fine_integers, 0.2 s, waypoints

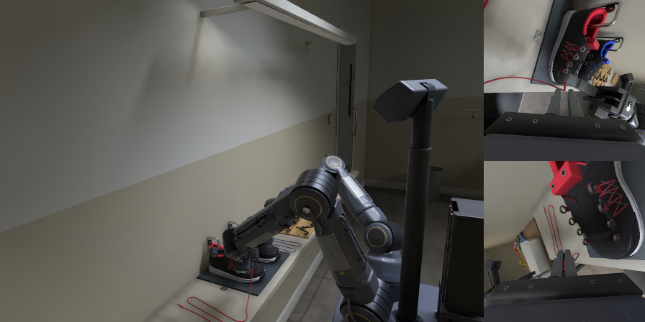R 484 52 113, 21 70 -68, -24 -64 -73, 2. L 454 85 133, 18 -71 -68, 23 -64 73, 13. Base. Camera -27 975 719, 47 -85 -23, -88 -48 -4
48352,5247,11297,-22873,3916,-1218,207,45392,8504,13318,22929,3646,941,1327,0,0,0

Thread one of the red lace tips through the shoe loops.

48378,5232,11256,-22906,3898,-1236,0,45329,8516,13300,22919,3641,941,1327,10,15,-1
